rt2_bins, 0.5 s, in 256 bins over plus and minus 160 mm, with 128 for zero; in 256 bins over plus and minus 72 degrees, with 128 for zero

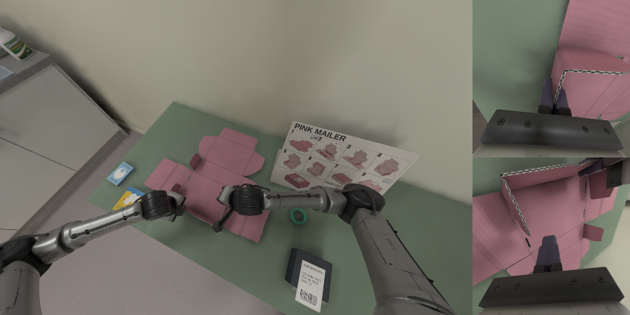R 367 48 110, 23 50 -84, 35 76 55, 0. L 350 230 47, 16 -9 -98, 89 -41 18, 2. Base. Head 0 62. Camera 225 0 713, 47 0 -88, 0 -100 0

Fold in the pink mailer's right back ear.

0 158 54 103 135 124 128 255 129 130 130 123 130 128 254 128 128 128 128 128
